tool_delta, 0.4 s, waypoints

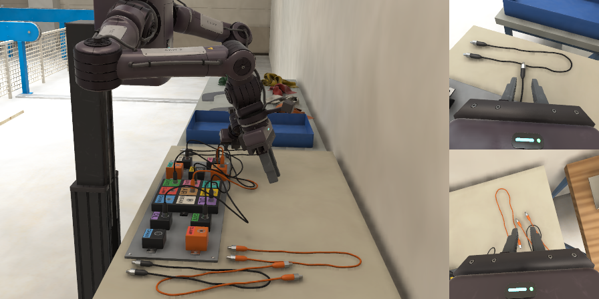R 121 418 1120, 36 93 -8, -23 0 -97, 25. L 37 618 1955, -13 69 71, 98 -1 19, 32. Base. Camera 670, 1 31 95, 100 -2 0

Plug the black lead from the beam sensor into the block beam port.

R501501501 L510498548501499500500 B500500500
